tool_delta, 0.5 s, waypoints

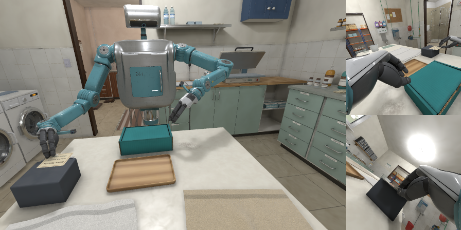R -417 302 449, 45 56 -70, 30 -83 -46, 0, tips 15 42 123, 20 54 125, 5 52 125. L -7 253 628, -60 79 -14, 13 27 96, 12, tips 15 -33 125, 21 -60 125, 4 -60 125. Base. Camera 384, -1 35 94, 100 2 0

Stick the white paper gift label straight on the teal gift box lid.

R501498501501500500500t504529485i499476487m500489494 L500500500500500500501t500500500i500500500m500500500 B500500500
